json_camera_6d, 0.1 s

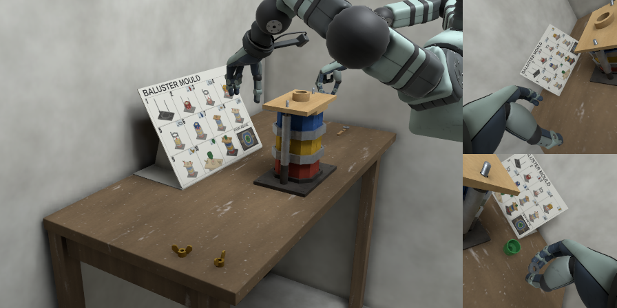R 310 -198 1618, -4 93 38, -93 -17 32, 18, tips 12 24 105, 20 54 106, 5 54 105, -8 35 50. L 30 -132 1105, -1 93 37, 61 30 -73, 66, tips 13 0 105, 20 -78 106, 5 -78 106, -9 -34 55. Base. Camera 598, 0 -93 -36
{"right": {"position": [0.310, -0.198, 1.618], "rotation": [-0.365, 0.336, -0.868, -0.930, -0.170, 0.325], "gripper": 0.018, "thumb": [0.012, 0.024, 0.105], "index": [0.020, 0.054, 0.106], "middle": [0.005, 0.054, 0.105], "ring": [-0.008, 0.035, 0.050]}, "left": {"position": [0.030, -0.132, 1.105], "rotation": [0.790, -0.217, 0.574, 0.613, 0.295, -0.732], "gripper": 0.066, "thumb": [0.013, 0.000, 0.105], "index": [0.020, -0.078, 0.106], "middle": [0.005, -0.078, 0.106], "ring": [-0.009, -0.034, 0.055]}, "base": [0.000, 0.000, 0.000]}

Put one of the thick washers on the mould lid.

{"right": {"position": [0.284, -0.211, 1.562], "rotation": [-0.307, 0.338, -0.889, -0.951, -0.147, 0.273], "gripper": 0.003, "thumb": [0.013, 0.030, 0.103], "index": [0.019, 0.050, 0.105], "middle": [0.005, 0.052, 0.105], "ring": [-0.008, 0.035, 0.050]}, "left": {"position": [0.030, -0.132, 1.105], "rotation": [0.790, -0.218, 0.573, 0.613, 0.296, -0.732], "gripper": 0.066, "thumb": [0.013, 0.000, 0.105], "index": [0.020, -0.078, 0.106], "middle": [0.005, -0.078, 0.106], "ring": [-0.009, -0.034, 0.056]}, "base": [0.000, 0.000, 0.000]}
